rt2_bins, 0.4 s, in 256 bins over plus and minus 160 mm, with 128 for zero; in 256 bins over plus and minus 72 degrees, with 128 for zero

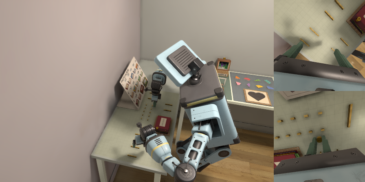R 355 -218 36, 0 -1 -100, -9 -100 1, 18. L 407 259 113, 14 -32 -94, -92 -38 -1, 106. Base. Camera 333 1130 1222, 10 -78 -61, -99 -13 0

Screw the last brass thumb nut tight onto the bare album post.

0 121 147 149 128 128 156 221 128 128 128 128 128 128 8 128 128 128
